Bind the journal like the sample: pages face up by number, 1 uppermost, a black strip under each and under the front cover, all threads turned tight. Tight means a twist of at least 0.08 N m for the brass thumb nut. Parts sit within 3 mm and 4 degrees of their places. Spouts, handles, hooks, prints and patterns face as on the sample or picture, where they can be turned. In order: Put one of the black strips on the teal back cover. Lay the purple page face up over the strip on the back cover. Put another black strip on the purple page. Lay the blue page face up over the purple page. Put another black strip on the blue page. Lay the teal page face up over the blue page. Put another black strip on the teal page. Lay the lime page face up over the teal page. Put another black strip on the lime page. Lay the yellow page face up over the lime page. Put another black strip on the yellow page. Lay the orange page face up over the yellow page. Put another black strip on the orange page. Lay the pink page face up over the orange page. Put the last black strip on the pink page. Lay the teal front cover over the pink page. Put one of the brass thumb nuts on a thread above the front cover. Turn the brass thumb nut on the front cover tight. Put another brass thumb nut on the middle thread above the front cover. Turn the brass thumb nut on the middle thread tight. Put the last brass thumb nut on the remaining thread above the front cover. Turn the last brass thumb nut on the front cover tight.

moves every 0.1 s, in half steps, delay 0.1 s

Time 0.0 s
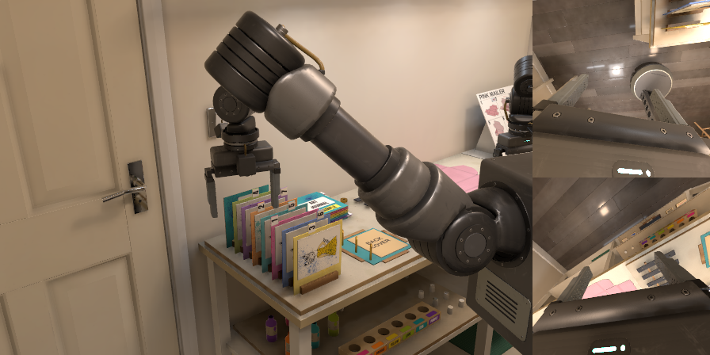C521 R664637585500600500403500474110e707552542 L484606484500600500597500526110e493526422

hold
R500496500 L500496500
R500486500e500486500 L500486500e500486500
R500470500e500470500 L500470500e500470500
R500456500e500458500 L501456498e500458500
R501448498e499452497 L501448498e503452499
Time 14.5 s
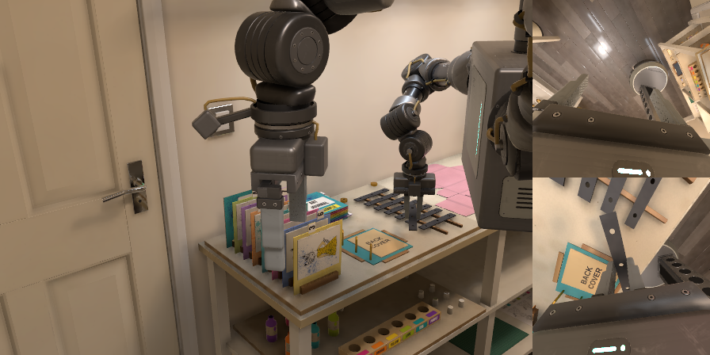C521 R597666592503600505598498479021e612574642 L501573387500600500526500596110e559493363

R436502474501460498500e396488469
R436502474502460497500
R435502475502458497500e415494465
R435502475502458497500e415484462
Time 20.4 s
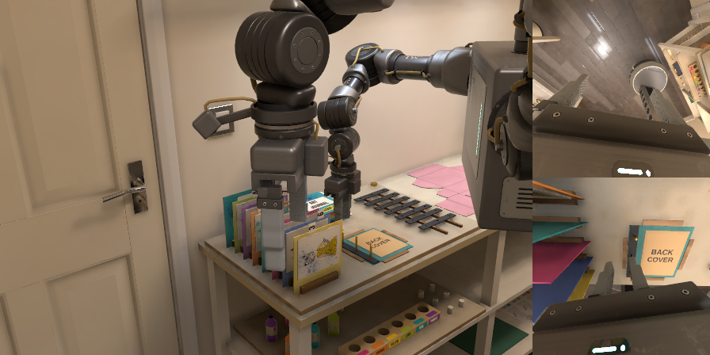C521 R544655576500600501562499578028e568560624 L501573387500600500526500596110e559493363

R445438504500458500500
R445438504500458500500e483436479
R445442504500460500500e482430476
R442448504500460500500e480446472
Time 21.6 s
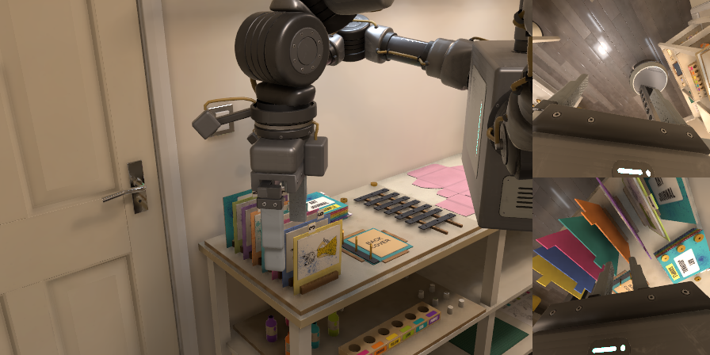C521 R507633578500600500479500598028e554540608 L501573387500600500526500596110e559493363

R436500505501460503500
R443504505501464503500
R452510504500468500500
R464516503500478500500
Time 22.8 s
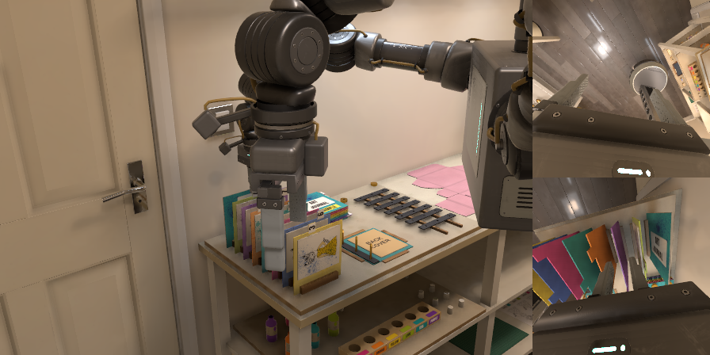C521 R488637580500600500443500582028e544544593 L501573387500600500526500596110e559493363

R502540501
R502552501
R501552498
R500542500
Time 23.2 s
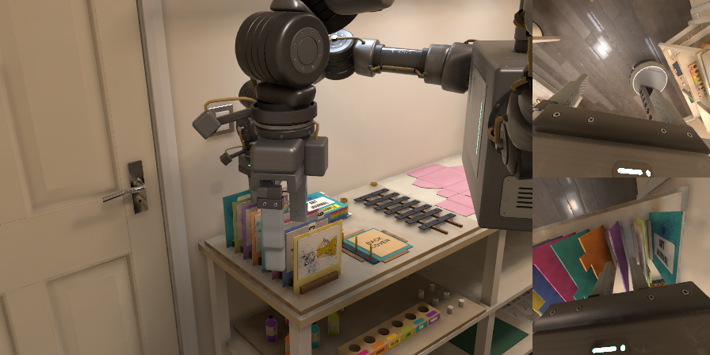C521 R489646580501600500443501582028e543548593 L501573387500600500526500596110e559493363

R500524500
R500508500
hold
R503500499502500501472
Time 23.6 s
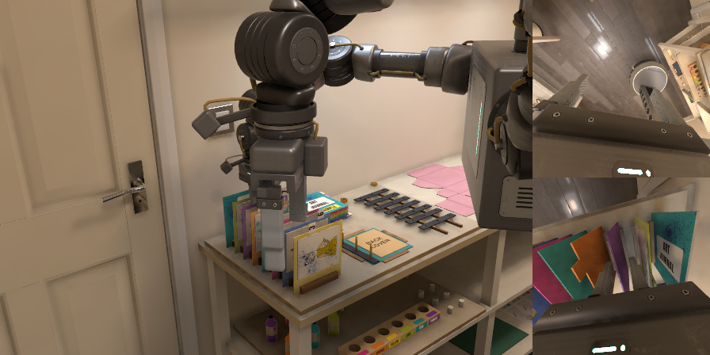C521 R489650580500600500443500582028e542552592 L501573387500600500526500596110e559493363

hold
R500500500500500500500
hold
hold
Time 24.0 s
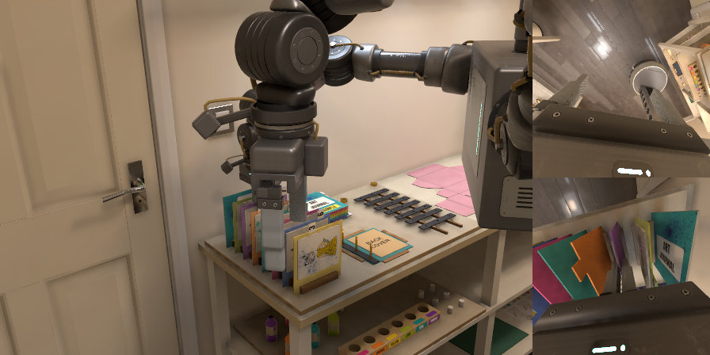C521 R489650580500600500443500582004e543552593 L501573387500600500526500596110e559493363

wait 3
R500490500
R500476500
R500454500
R502436501
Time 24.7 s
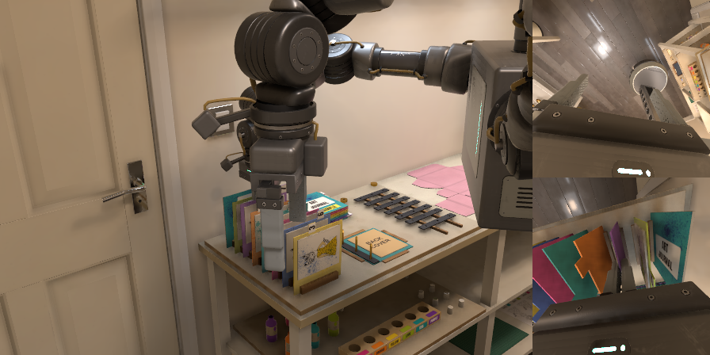C521 R489647580500600500443500582004e543551593 L501573387500600500526500596110e559493363

R507424504
R515422510
R533422522
R553428536
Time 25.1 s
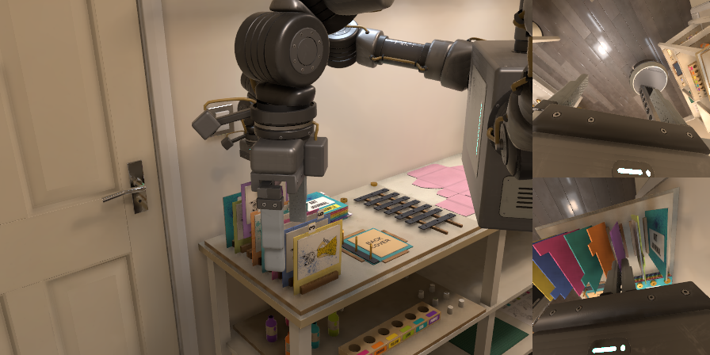C521 R491632581500600500443500582004e546541596 L501573387500600500526500596110e559493363

R570444550
R582462560
R592480564
R595492566
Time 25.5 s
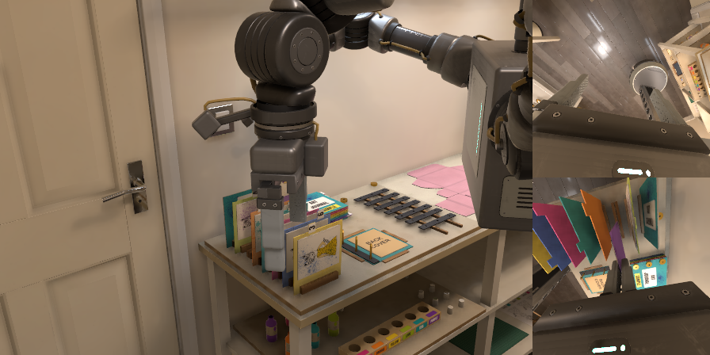C521 R505622591500600500443499582004e558532609 L501573387500600500526500596110e559493363

R594502561497502501500
R590504553493504500500
R579508536487510501500
R569510520481514504500
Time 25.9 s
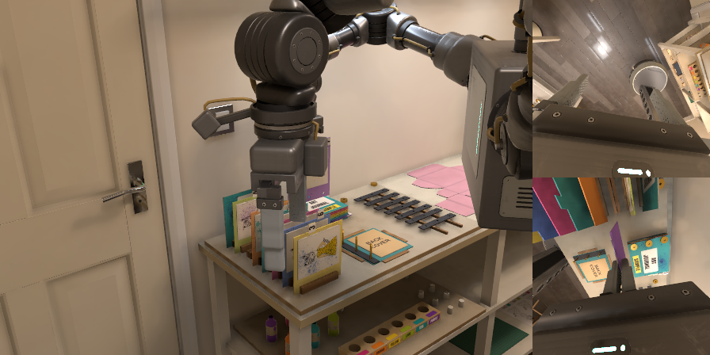C521 R524622603499600497445502583004e576532626 L501573387500600500526500596110e559493363

R560516504475520505500
R553518492469524506500
R549518487468524508500e590540541
R548516489468524508500e595536535
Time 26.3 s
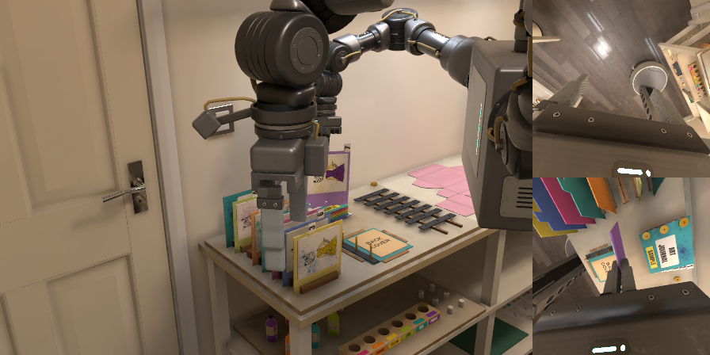C521 R536625604493598479457516589004e594539637 L501573387500600500526500596110e559493363

R548516489468524508500
R549516487467526507500
R548514489467526507500
R548516489467524507500
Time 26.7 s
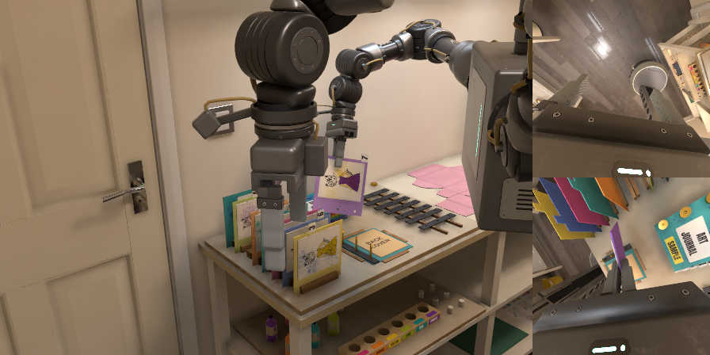C521 R546629601483590460472534590004e614547643 L501573387500600500526500596110e559493364

R547516491468524508500
R547516491468524508500
R547514491468524508500
R544516491468526508500
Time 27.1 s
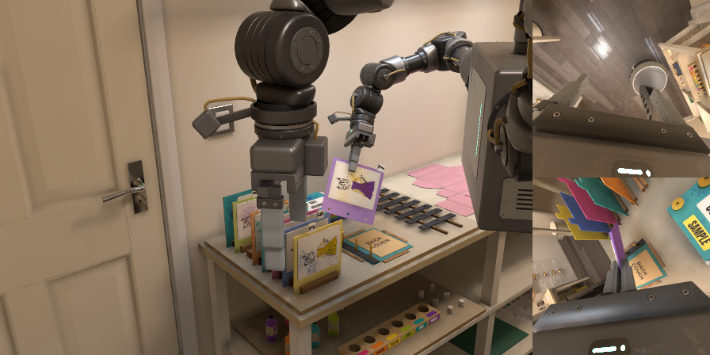C521 R556632599470578445484553583004e634557644 L501573387500600500526500596110e559493364

R542520492467526509500
R536524493467524509500e568514485
R530530491468524508500e547504488
R524534492468524508500e526500493
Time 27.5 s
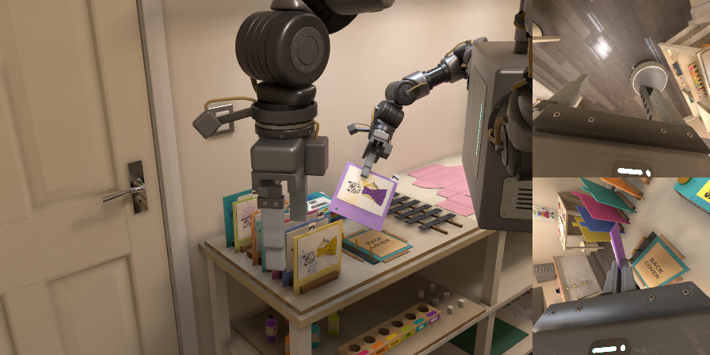C521 R564636598455562435494570571004e651562641 L501573387500600500526500596110e559493364

R522538493467526507500e511502498
R521536495468526508500e495502504
R521536497468526508500e478508507
R521536497468526508500
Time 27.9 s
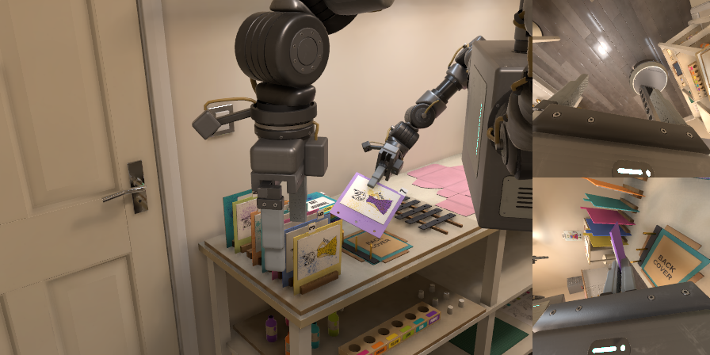C521 R568644596441544433502584553004e654562641 L501573387500600500526500596110e559493363

R519536496468524508500e451534508
R519536496468524508500e446554505
R521536497470526509500e455572499
R521536497470526509500e466588489
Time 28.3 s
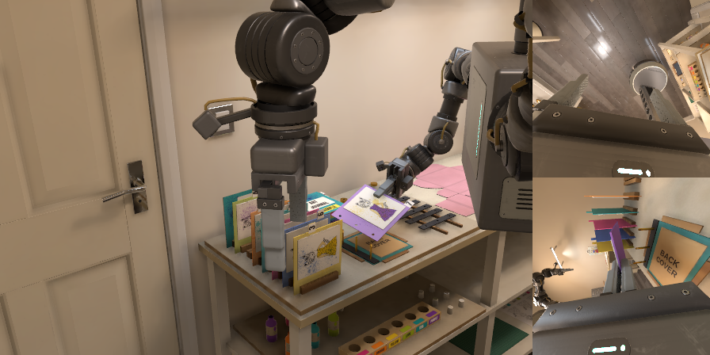C521 R573651596428526436506594533004e645568642 L501573387500600500526500596110e559493363

R519536496474522509500e478590483
R514534497481516507500e486578481
R506530499488508504500
R500524500
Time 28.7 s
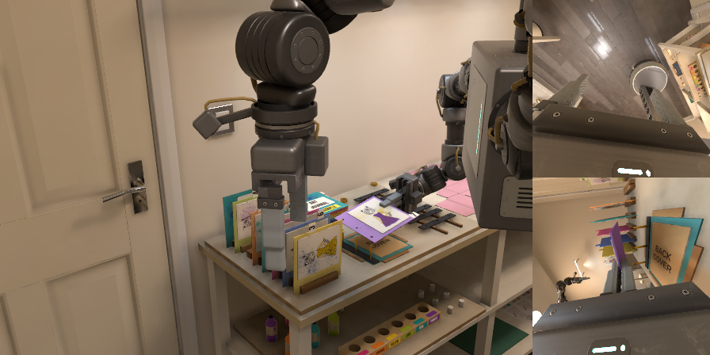C521 R576659595419513443504599516004e640585640 L501573387500600500526500596110e559493363

R500518500500502500500
R500510500
hold
hold
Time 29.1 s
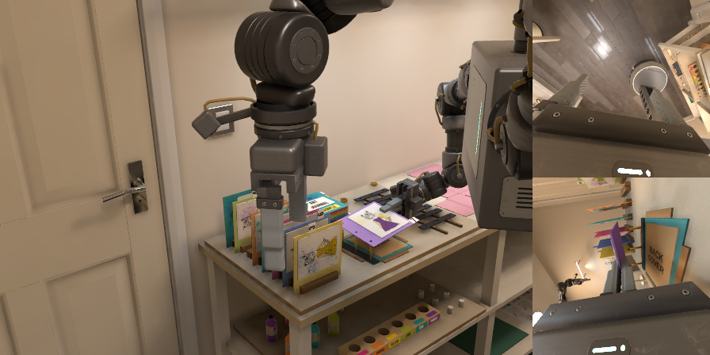C521 R577662595418512444504599515004e639591638 L501573387500600500526500596110e559493363

hold
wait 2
R500502500499498502500
R500504500
R498506499e505510496
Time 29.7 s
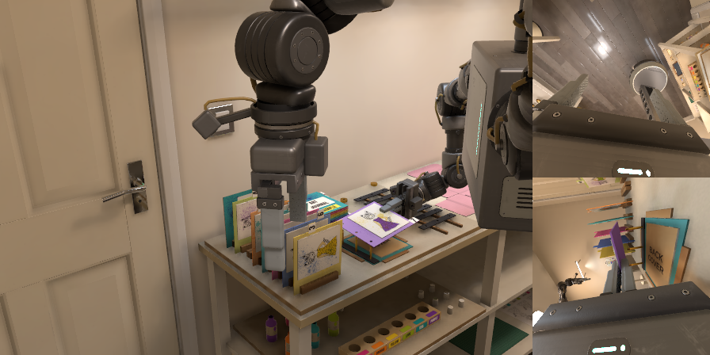C521 R577662595418512443504599515004e638591638 L501573387500600500526500596110e559493363

R498508499e511510495
R500510500
R502512501
R500516500499500497500
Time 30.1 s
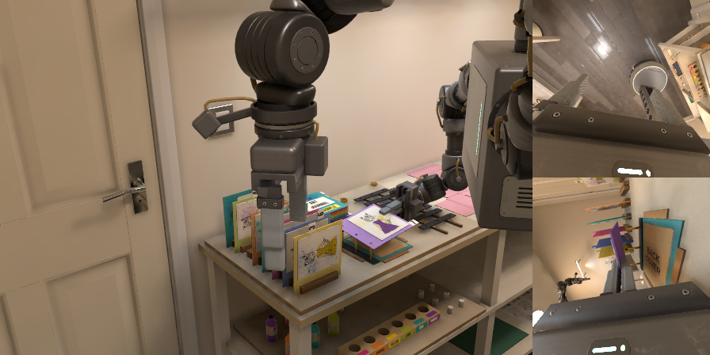C521 R576664595418511443504599515004e639593637 L501573387500600500526500596110e559493363

R498518499499502494500
R498520499499502490500
R498522499501502484500
R498526499501502477500
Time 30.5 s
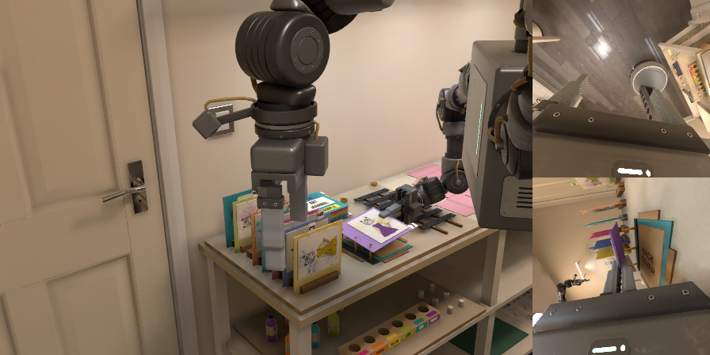C521 R576667595418513444506599514004e639595636 L501573387500600500526500596110e559493363

R497528498503500473500
R494514501501500484500
R498508499501500491500
R500504500
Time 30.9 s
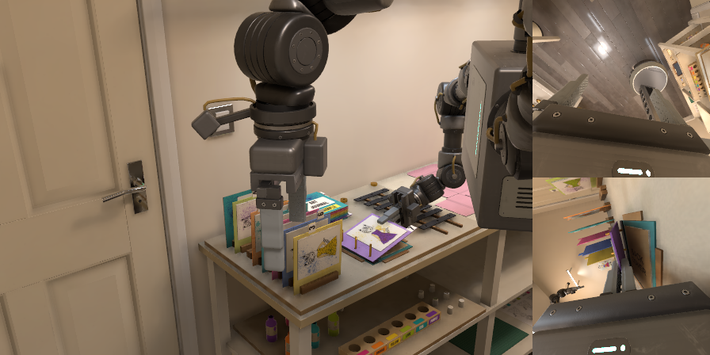C521 R575672595421525444520597515004e638591638 L501573387500600500526500596110e559493363

hold
R500500500
hold
R500500500498500499540
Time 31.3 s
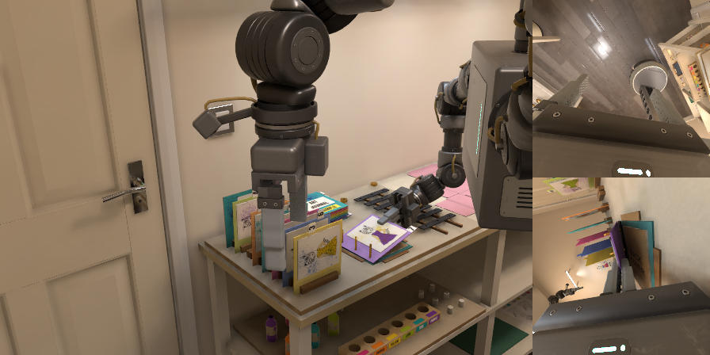C521 R575672595421526445521597515004e638590638 L501573387500600500526500596110e559493363

R500500500498500499540
R500498500500500500540
R500498500502500501532
hold
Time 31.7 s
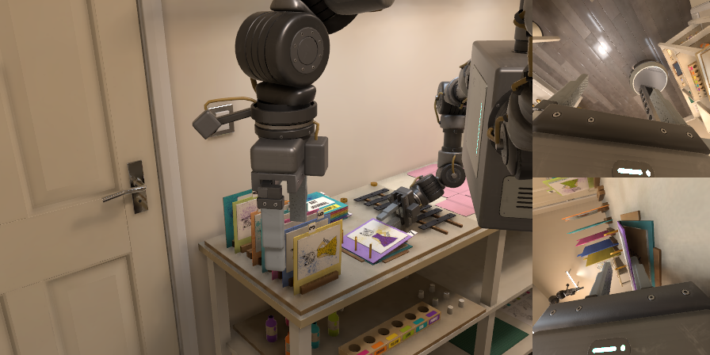C521 R575672595421526444521597515041e638590638 L501573387500600500526500596110e559493363

hold
R502500501
R507500504
R512498508
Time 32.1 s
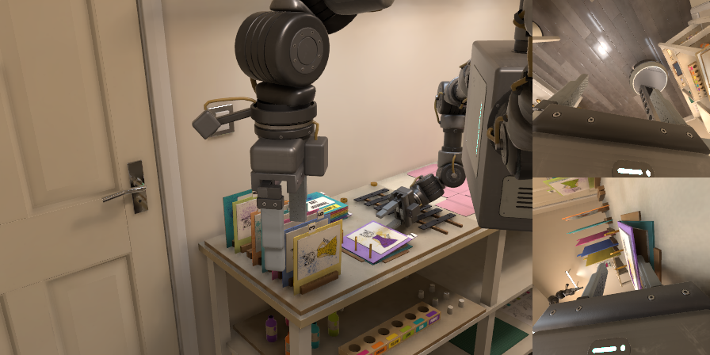C521 R576672595421526445521597515051e638590638 L501573387500600500526500596110e559493363

R522496515
R532496521
R540496527
R540492527
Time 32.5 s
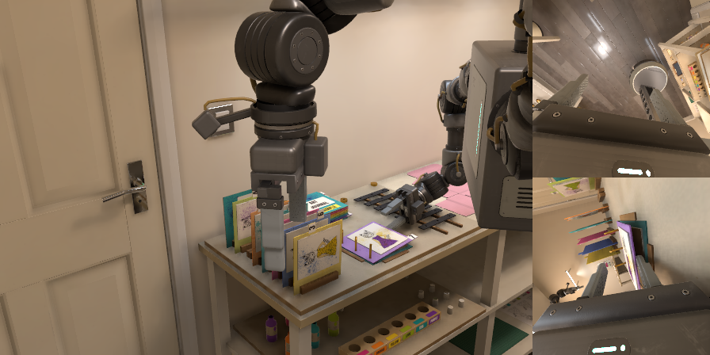C521 R581671598421526445521597515051e640589638 L501573387500600500526500596110e559493363

R538486526498502499500
R535480523498504496500
R532478521498508492500
R528478516497512486480
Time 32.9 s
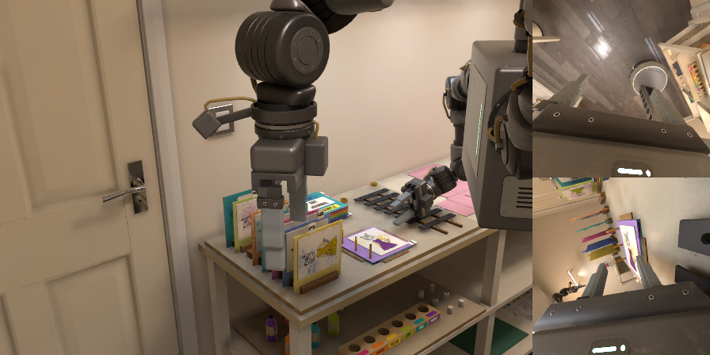C521 R588668604420527446523596514051e644586638 L501573387500600500526500596110e559493363

R524486514496520478500
R521494512496524473500
R520500509495526472500
R520500509496528471500
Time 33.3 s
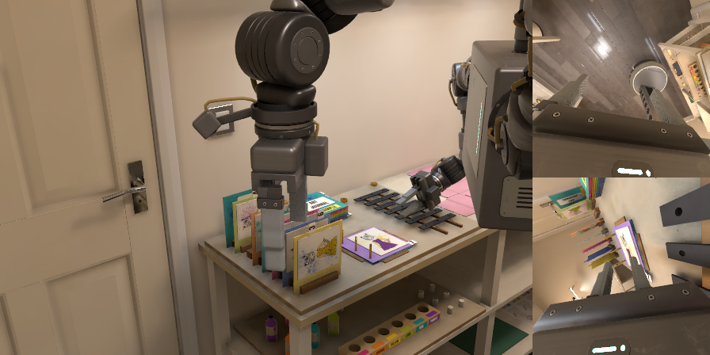C521 R593666607419539457540592507031e649577640 L501573387500600500526500596110e559493363

R522502510496528471500
R522500510496528471500
R523502508494528469500
R523502508494528469500
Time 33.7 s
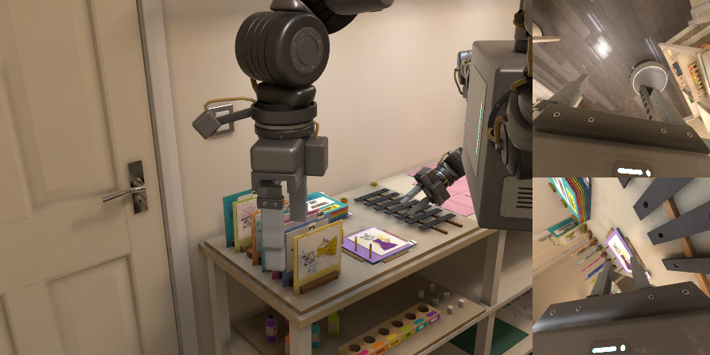C521 R598666609421554471558581494031e652568641 L501573387500600500526500596110e559493363

R523502508496528471500
R523500508496528471500
R524500507494528469500
R526502508494526469500
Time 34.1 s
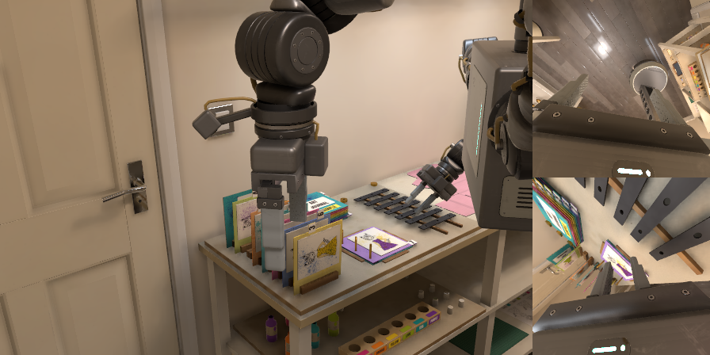C521 R602666610430569484571567478031e655560640 L501573387500600500526500596110e559493363

R526502508496526471500
R526502508496528471500e513470495
R526506508494528469500e513472495
R526508508494528469500e512480493
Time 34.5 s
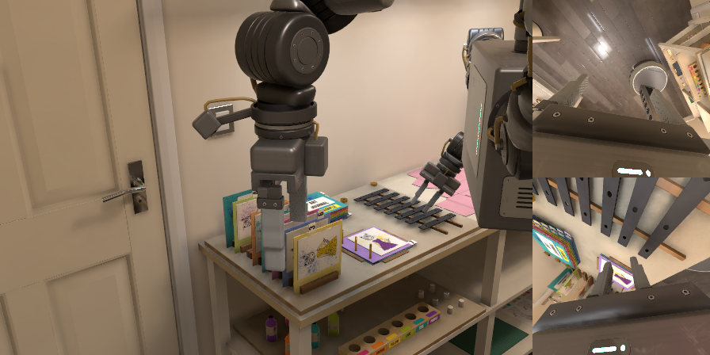C521 R608667612444583494577550461031e657553640 L501573387500600500526500596110e559493363

R527512506496528471500
R528514505496528471500
R528516505494528469500
R528516505494528469500
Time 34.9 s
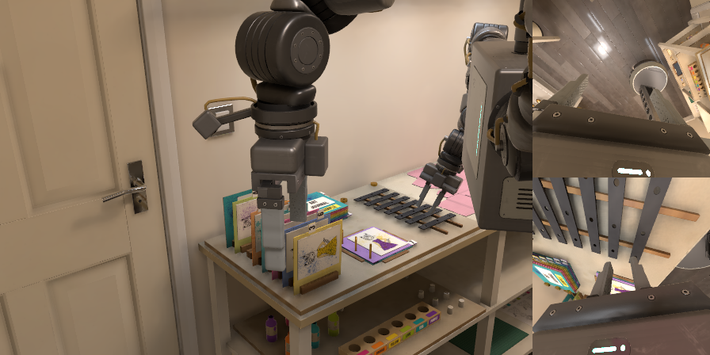C521 R614670613462592500576532444031e658550639 L501573387500600500526500596110e559493363

R528518505494528469500
R527516503494526469500
R527516503494526469500
R527514503495526472500
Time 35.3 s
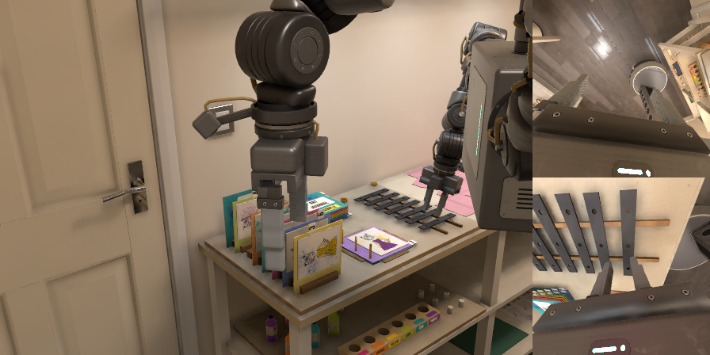C521 R619673614483598502569513429031e657551640 L501573387500600500526500596110e559493363

R524512504497522476500
R519508503498518482500
R512504501499512487500
R508502498498506492500
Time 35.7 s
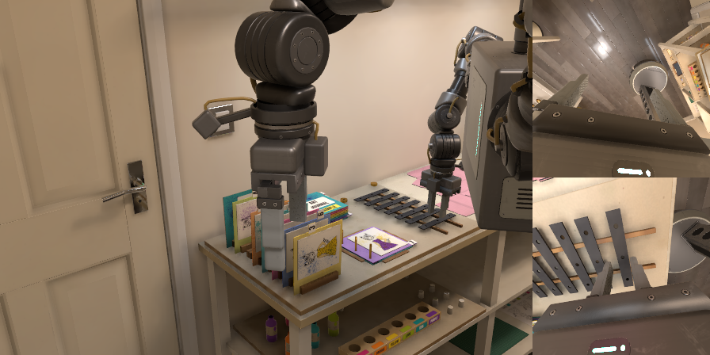C521 R623675615498600501558502419031e654555641 L501573387500600500526500596110e559493363

R503502499
hold
hold
hold
R501504498
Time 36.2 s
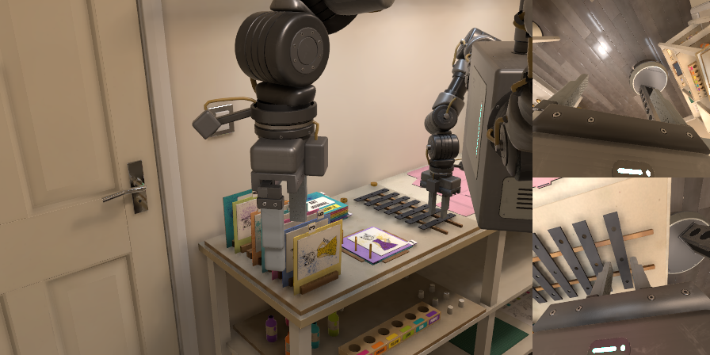C521 R624675615500600500557500418031e653556641 L501573387500600500526500596110e559493363

R501510498
R500520500
R500526500
R502522501
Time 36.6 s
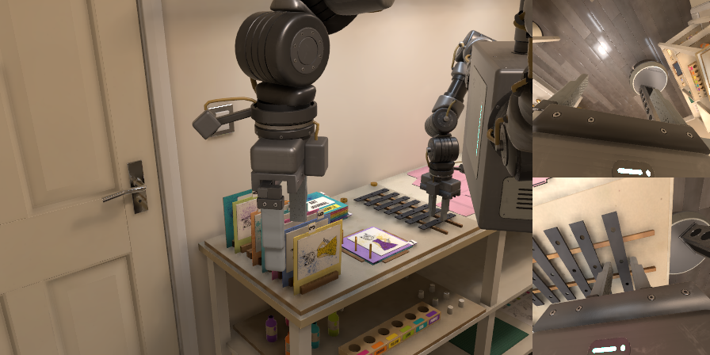C521 R624678614500600500557500418031e653558641 L501573387500600500526500596110e559493364

R502514501
hold
hold
hold
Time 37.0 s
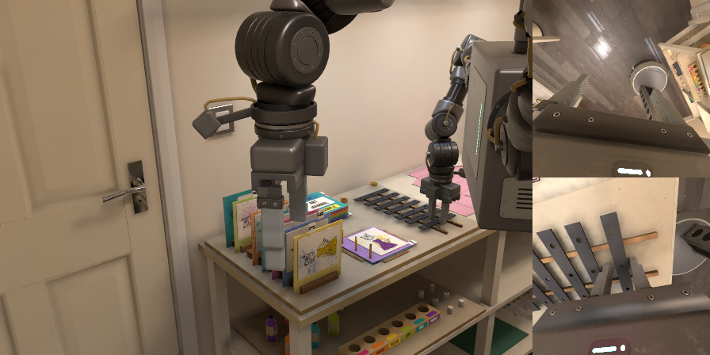C521 R624681614500600500557500418031e651560641 L501573387500600500526500596110e559493363

R500500500500500500469
hold
hold
hold
hold
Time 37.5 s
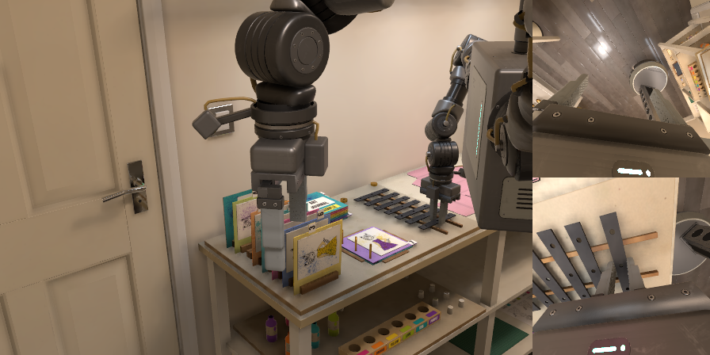C521 R624681615500600500557500418021e651560641 L501573387500600500526500596110e559493363

hold
R500492500
R498480499
R490468493500494500500
R479462488500486500500
R463464480501474498500
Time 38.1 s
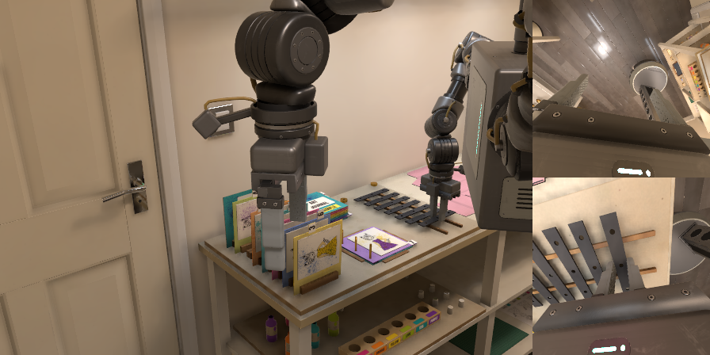C521 R623677614500600500558500419021e652558641 L501573387500600500526500596110e559493364

R451472472502466497500
R443476466502462497500
R440478467502460497500
R440480467502460497500
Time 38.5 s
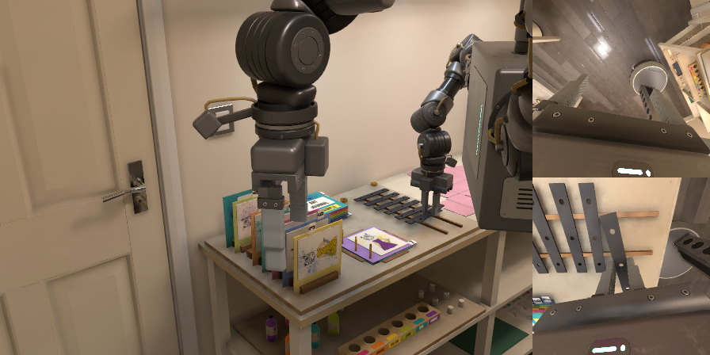C521 R614671609501600501575500434021e649562642 L501573387500600500526500596110e559493363

R441482465502458497500
R443484466502458497500
R443488466502458497500e415550498
R442496468502460497500e404538496
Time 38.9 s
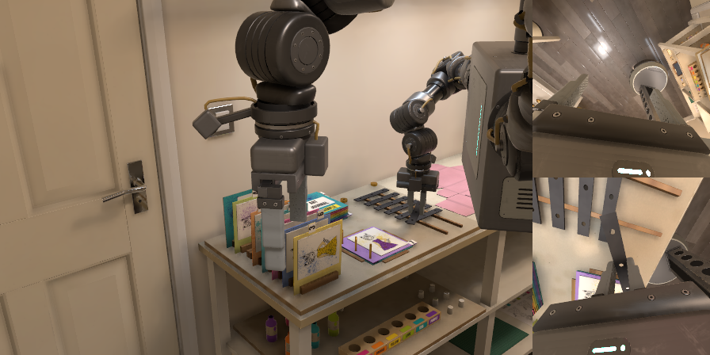C521 R602667602503600503591499458021e636574643 L501573387500600500526500596110e559493364

R440500467502460497500e396532490
R440502467502460497500e395524487
R441502465502460497500e394514482
R441502465502460497500e395502480
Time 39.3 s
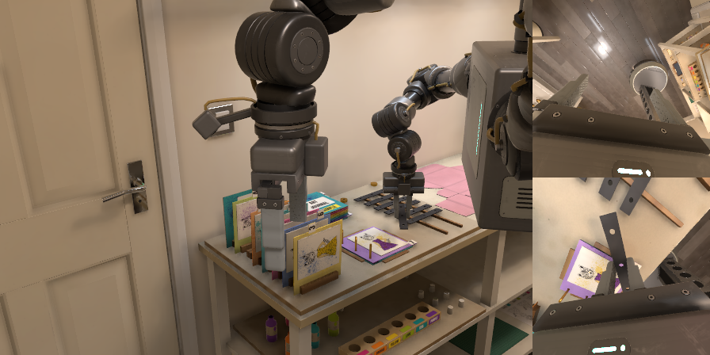C521 R590666595503600505599497486021e616581641 L501573387500600500526500596110e559493363

R441502465502458497500e394492475
R440502467501458498500e401482472
R440502467501460498500e407480469
R441502465501460498500e409478463
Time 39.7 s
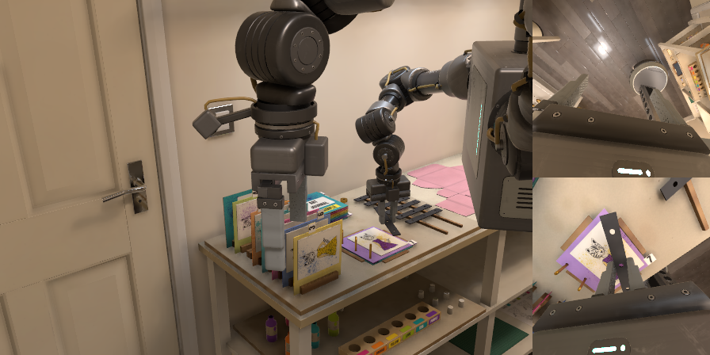C521 R578667588503600508599495516021e594580636 L501573387500600500526500596110e559493363

R443502466502460497500e410472461
R445502468502462497500e415468457
R446502469501464498500e425468457
R458502477501470498500e442472464
